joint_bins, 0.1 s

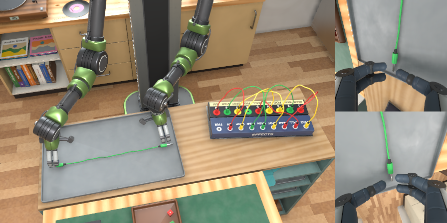R joints 32 23 70 -21 -109 -32, 519 -540 46, 27 -17 -95, 96 1 27, 18, tips 0 -18 129, 12 16 131, -12 17 131. L joints -40 19 76 3 -108 43, 512 -73 48, 47 12 -88, -88 1 -47, 17, tips 0 18 130, 12 -17 131, -12 -17 130. Torso joints 636. Base. Camera 1243 -205 1269, -58 11 -81, 20 98 0

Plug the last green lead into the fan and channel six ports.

127 128 126 128 129 129 37 128 128 128 128 128 128 128 128 128 130 133 119 133 126 129 36 128 128 128 128 128 128 128 128 128 128 128 128 128
